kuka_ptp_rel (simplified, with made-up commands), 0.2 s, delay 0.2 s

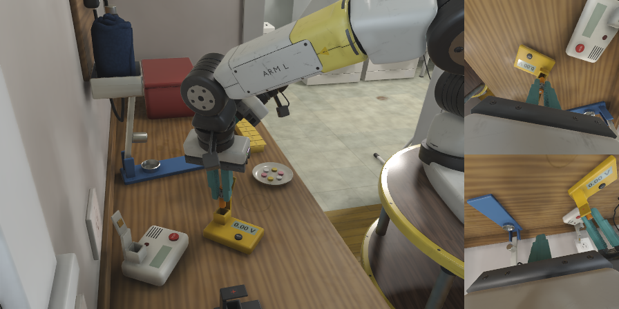R joints -8 25 -11 123 -50 -21 27, 688 -97 991, 71 30 -64, -39 92 0, 0. L joints 12 45 31 84 -18 59 -86, 654 34 946, -7 -25 -97, 96 -29 0, 12. Camera 656 667 1410, -3 -86 -51, -100 2 2

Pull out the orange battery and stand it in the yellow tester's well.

R: PTP_REL {A1 -0.23, A2 -0.10, A3 -0.10, A4 0.15, A5 0.28, A6 0.01, A7 -0.17}
L: PTP_REL {A1 -0.02, A2 0.00, A3 -0.02, A4 0.06, A5 0.00, A6 -0.07, A7 0.03}
L: GRIP(0.0)
